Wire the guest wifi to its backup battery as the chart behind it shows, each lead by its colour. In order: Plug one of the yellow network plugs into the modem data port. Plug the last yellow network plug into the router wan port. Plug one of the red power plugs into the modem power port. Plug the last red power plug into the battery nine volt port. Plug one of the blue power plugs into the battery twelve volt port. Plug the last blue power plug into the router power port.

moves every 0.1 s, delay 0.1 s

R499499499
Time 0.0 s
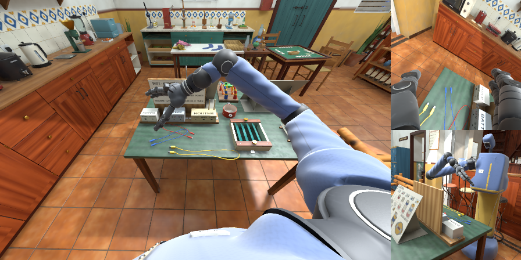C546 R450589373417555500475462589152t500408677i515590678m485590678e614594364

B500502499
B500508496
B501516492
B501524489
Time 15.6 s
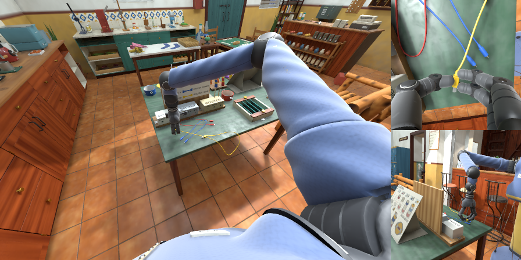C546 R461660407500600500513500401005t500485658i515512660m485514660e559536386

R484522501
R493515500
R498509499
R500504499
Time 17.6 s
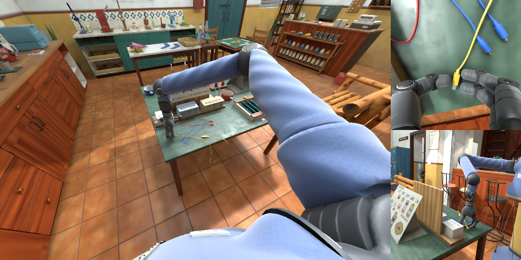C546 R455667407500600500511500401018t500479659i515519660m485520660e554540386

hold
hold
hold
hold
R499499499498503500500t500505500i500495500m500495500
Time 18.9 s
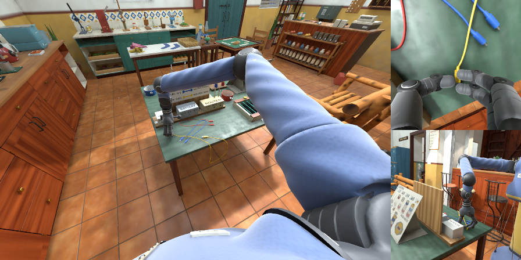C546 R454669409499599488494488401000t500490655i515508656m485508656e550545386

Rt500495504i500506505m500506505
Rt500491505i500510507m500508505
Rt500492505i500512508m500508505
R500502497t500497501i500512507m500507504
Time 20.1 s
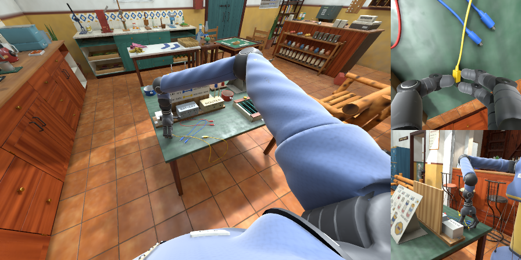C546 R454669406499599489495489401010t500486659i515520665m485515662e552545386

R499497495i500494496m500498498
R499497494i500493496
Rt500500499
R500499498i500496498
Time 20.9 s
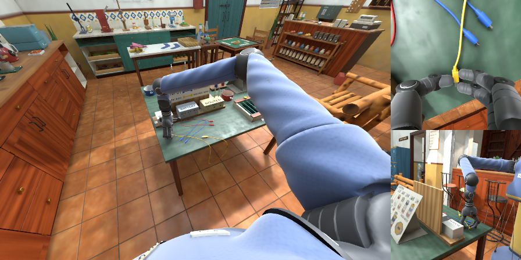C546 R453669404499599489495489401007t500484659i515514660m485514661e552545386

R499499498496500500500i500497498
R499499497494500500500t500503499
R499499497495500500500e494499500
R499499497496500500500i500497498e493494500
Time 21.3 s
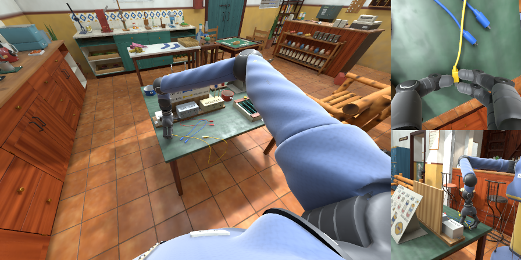C546 R453669403499598483495483402007t500484659i515514660m485514660e551546386

R499498497497500500500e492494499
R500498498498500500500t500507496i500494497m500494497e495494500
R500498498t500514491i500489494m500488494
Rt500520486i500483491m500483490
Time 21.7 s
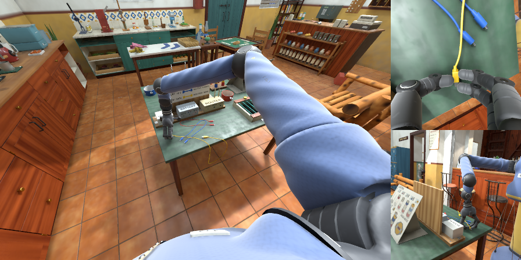C546 R453670403499598479495479402005t500485659i515514660m485513660e550544386

R500501498501500500500
R499499500503500500500t500520487i500482490m500485491
R499499501505500499500
R499499501507500499500
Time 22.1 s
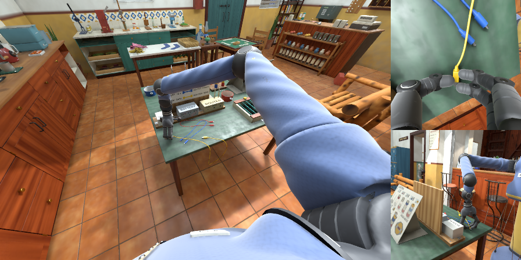C546 R453671403499599483495483402004t500486659i515514660m485512660e550543386

R499500501510500500500
R500500501511500500500
R500500501511500499500
R500500501508500499500t500511493i500489494m500491495
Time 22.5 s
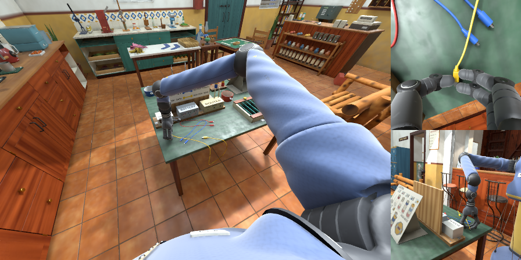C546 R453671404500600498495498400004t500486659i515514660m485512660e550541386

R500500499505500500500t500501500i500499500m500499500
Rt500499500i500501500m500501500
R500500499497500500500t500497500i500503500m500503500
R499500500493500500500t500496500i500503499m500504500
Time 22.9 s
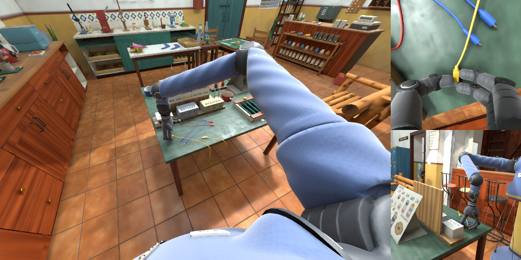C546 R454671405500600501495501400007t500485659i515516661m485513660e551541386

R499500500490500500500m500504500
R499499500491500500500t500498500i500502500
Ri500501500
Rm500501500
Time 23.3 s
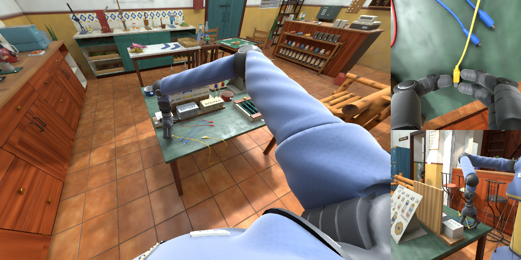C546 R454671404500599489495489401013t500481659i515518660m485517660e550543386

Ri500499500
hold
hold
hold
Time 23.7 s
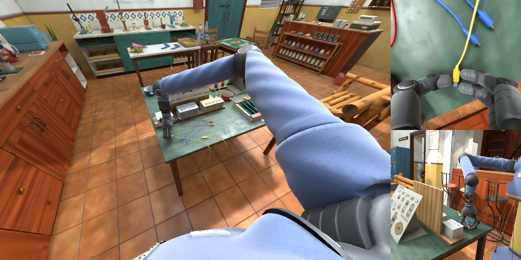C546 R453671405500599489495489401014t500481659i515518660m485517660e550543386

hold
hold
R500494499t500499500m500501500
R500491499
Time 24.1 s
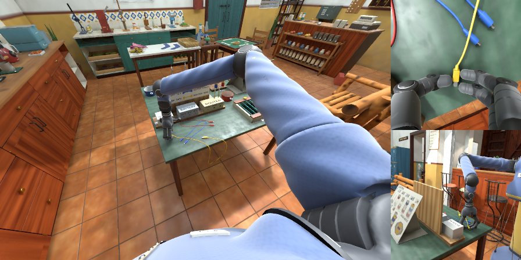C546 R454670404500599489495489401014t500481659i515518660m485517660e550542386

R499490499
R499492499
hold
hold
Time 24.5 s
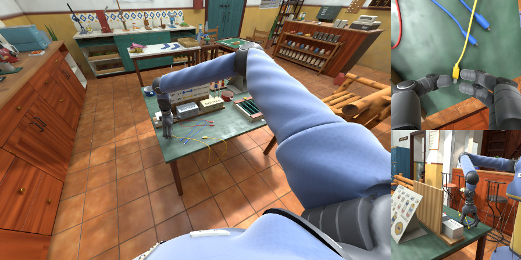C546 R453668405500599490495490401015t500480659i515518660m485518660e551541386

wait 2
R501499499500501500500t500505500i500495500m500496500
R503500500499503500500t500503499i500498499m500498499
R504502501499504500500t500509495i500493496m500493496
R504504502499504500500t500501499i500498499m500498499
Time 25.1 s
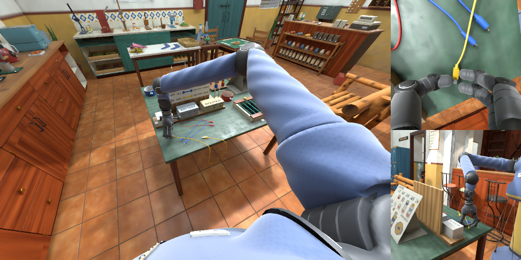C546 R454668405499599489492489401009t500484658i515515660m485516660e552542386

R502504501t500507496i500493497m500493497
R501503500500501500500t500498503i500501502m500500502
R500502499500501500500t500503500i500497500m500498500
R500501499t500497503i500503502m500502502
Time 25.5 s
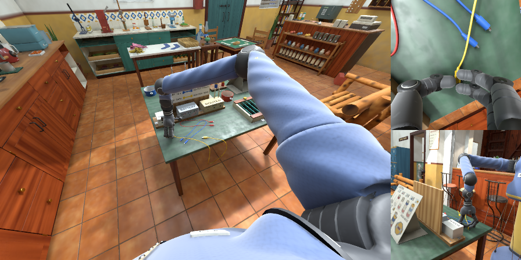C546 R455670405499599488489488401000t500488657i515511658m485511658e553543386

Ri500503502m500502502
Ri500504503m500503503
Ri500504503m500503503
Rm500503503
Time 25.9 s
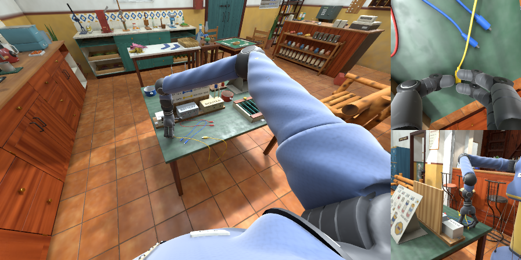C546 R455670406498599488488488401003t500486658i515512659m485512659e553544386

Ri500504503m500503503
R499501496499500500500
R499501494498500500500i500504503m500504503
R499502493500500500500
R500503493
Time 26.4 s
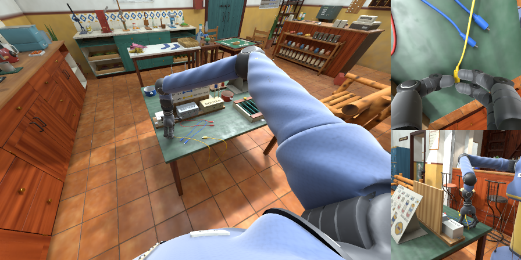C546 R455670405498599487488487402004t500486658i515512660m485512660e553544386

R500503493502500500500i500504503m500504503
R500503494502500499500
R500503495
R499502496
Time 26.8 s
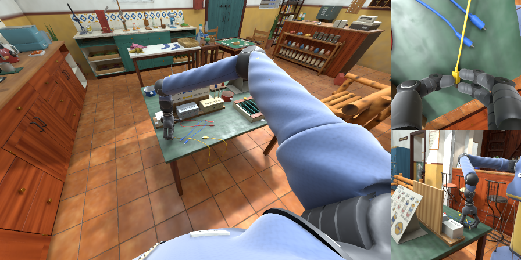C546 R455670403499599489488489401007t500486658i515516662m485516662e553544386

R499501495i500499499m500499500
R499501493i500497498m500498499
Rt500498502m500497498
Rt500498503
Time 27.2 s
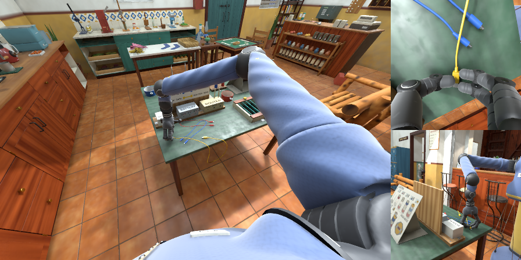C546 R455670401499599489488489401005t500487657i515515661m485515662e553544386

hold
Rt500497503i500499499
Rt500497503i500498499
Rm500498499
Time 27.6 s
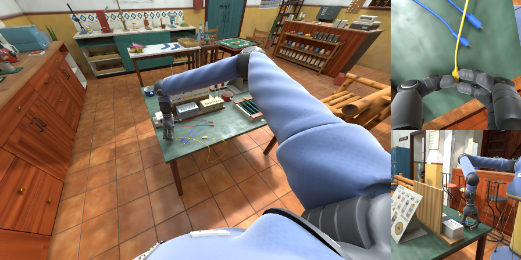C546 R455670401499599489488489401005t500487657i515514661m485514661e553544386

R500501498499500500500t500497504
R500501497496500501500t500496504
R499501496494500501500i500498499m500498498
R499502496494499500500
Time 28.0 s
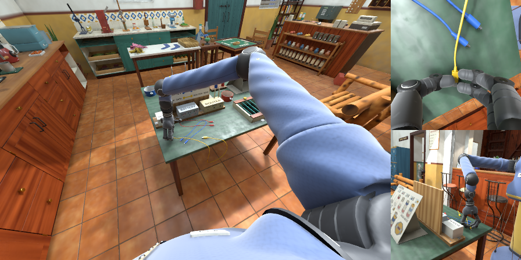C546 R455670401498599484488484402004t500486658i515513660m485513660e554545386

R499502496495499500500i500500499m500500499
R499503496497500500500i500499500m500500501
R500502496498500500500t500503501i500496500m500496501
Ri500496501
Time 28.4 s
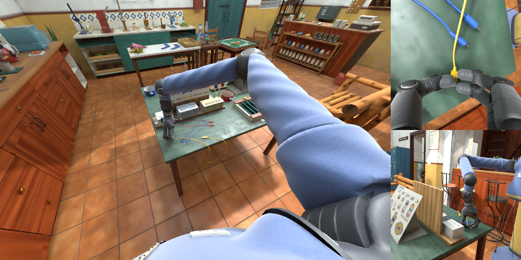C546 R455670400498598480489480403003t500486658i515511660m485512660e553546386

R500502497500500500500t500504500i500496500m500495500
R499501498501500500500t500503501i500497500
R499501498503500500500t500499500m500498499
R499501499505500499500t500507496i500493496m500493496
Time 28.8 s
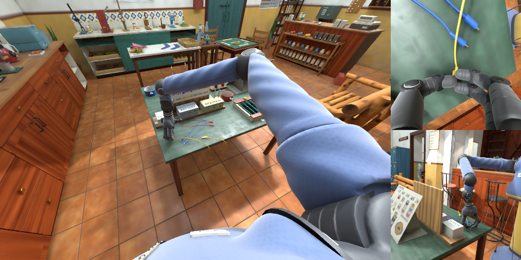C546 R455670400497598482488481402000t500491657i515507660m485507660e554545386

R499501500508500499500t500514490i500487492m500487492
R499501500510500499500t500517489i500486491m500486491
R500500500511500499500i500487492m500487492e499492500
R500500500510500499500i500488493m500488493
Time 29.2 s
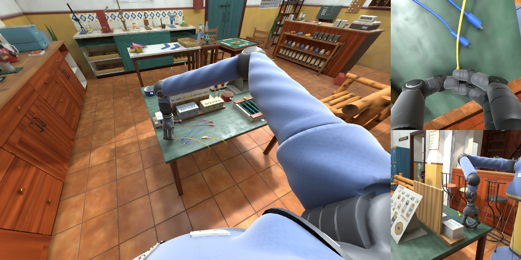C546 R455671401499600495488495401000t500495655i515503657m485503657e554543386

R499500500508500499500t500510493i500491495m500491495
R499500499505500499500t500500498i500501499m500501499
R500500499501500500500t500490503i500511503m500511502
R500500499496500501500t500487504i500514503m500514503
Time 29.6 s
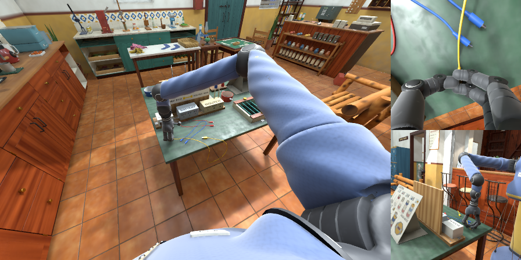C546 R455672401500600502488502401000t500493654i515505656m485505657e553542386

R500500500492500501500i500513504
R499501500490500501500i500511504m500510503
R499501500492500501500i500509504m500507503
Rm500507503
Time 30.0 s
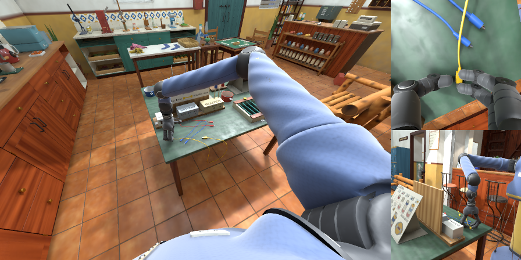C546 R455672402499600490488490401012t500482659i515516659m485516659e554544386

Ri500506503
Rm500505503
Ri500505503
R501502498498499500500i500504503m500503503
R504503498497499500500
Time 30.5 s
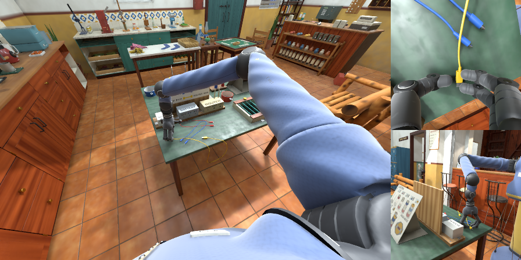C546 R455671402498599489488489401015t500481659i515519660m485519660e554545386

R506503498497499500500i500503503m500502503
R507504497i500502503
R505505495501500500500m500501503
R503505494503500499500i500499501
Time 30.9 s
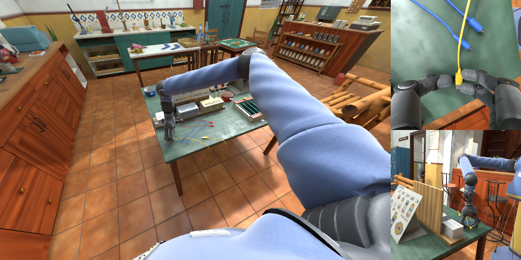C546 R457672401498599486489486402016t500481659i515521662m485518659e556545386

R502505494505500499500i500497498
R501506494506500499500i500496498
R501506494507500499500
R501506495507500498500m500507507
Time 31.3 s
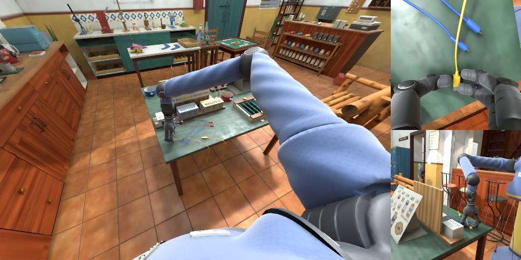C546 R457672400498600494489494401012t500481659i515518661m485513657e556544386

R501506496505500498500m500509508
Rm500511509
Rm500512510
R502506499m500514511
